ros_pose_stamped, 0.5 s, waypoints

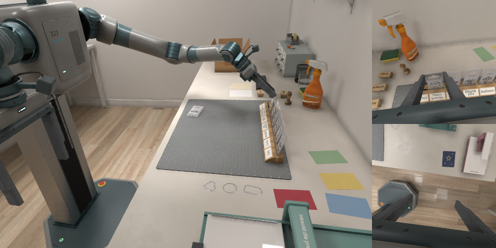R 366 -506 242, 0 0 -100, 0 -100 0, 128. L 893 260 120, 72 -2 -69, 2 -100 5, 53. Base. Camera 773 -828 564, -22 84 -49, 97 22 -7
right_pose: {position: {x: 0.3659, y: -0.5065, z: 0.2416}, orientation: {x: -1.000, y: 0.000, z: 0.001, w: 0.001}}
right_gripper: {position: 0.1280}
left_pose: {position: {x: 0.8932, y: 0.2599, z: 0.1199}, orientation: {x: 0.920, y: 0.022, z: 0.391, w: 0.021}}
left_gripper: {position: 0.0530}
base: {forward: 0.0000, left: 0.0000, turn_left: 0.000}

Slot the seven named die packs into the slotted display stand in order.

right_pose: {position: {x: 0.3659, y: -0.5066, z: 0.2415}, orientation: {x: -1.000, y: 0.000, z: 0.001, w: 0.001}}
left_pose: {position: {x: 0.8908, y: 0.2539, z: 0.1073}, orientation: {x: 0.920, y: 0.008, z: 0.392, w: 0.000}}
left_gripper: {position: 0.0471}
base: {forward: 0.0000, left: 0.0001, turn_left: 0.000}
